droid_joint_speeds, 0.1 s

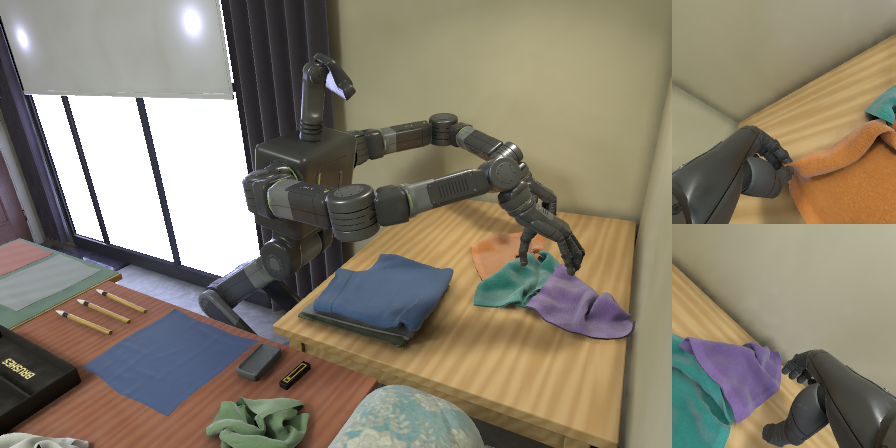R joints 106 21 -86 65 -112 67 -140, 711 -91 918, 3 0 -100, 99 14 3, 75, tips 15 2 124, 21 92 126, 4 92 125, -13 92 122, -27 92 108. L joints 107 52 -101 91 60 -64 64, 633 316 831, 0 0 -100, -96 -28 0, 0, tips 18 -46 122, 21 -60 127, 4 -53 124, -13 -49 122, -27 -51 110. Torso joints 171. Base. Camera 812 -1046 1413, -50 77 -40, 85 52 -7

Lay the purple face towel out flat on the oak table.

[-0.03, -0.09, -0.01, -0.13, -0.01, -0.04, -0.03, 0.21, 0.000, 0.000, 0.000, 0.000, 0.000, 0.000, 0.000, 0.000, 0.000, 0.000, 0.000, 0.000, 0.004, 0.010, -0.002, 0.00, 0.00, 0.00, 0.00, 0.00, 0.00, 0.00, 1.00, 0.000, 0.000, 0.000, 0.000, 0.000, 0.000, 0.000, 0.000, 0.000, 0.000, 0.000, 0.000, 0.000, 0.000, 0.000, 0.000, 0.000, 0.000, 0.00]
